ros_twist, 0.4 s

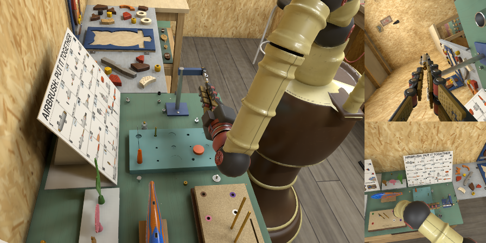R 437 144 173, 6 -100 0, 40 3 -92, 7. Base. Camera 634 854 713, -13 -72 -68, -99 9 10

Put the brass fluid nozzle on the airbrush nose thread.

twist: {linear: {x: 0.001, y: -0.018, z: -0.001}, angular: {x: 0.00, y: 0.00, z: 0.00}}
gripper: {position: 0.000}
cmd_vel: {linear: {x: 0.000, y: 0.000}, angular: {z: 0.000}}
